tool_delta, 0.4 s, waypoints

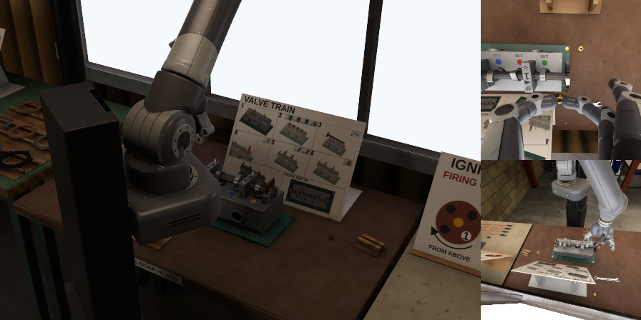R -147 870 1605, 0 100 1, -84 0 55, 6, tips 0 -17 158, 30 96 176, 0 11 160, -30 95 176. Base. Camera 1078, 0 51 86, 100 0 0

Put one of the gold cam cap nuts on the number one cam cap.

R488430491501500558494t500504498i500500500m500494497r500500500 B500500500
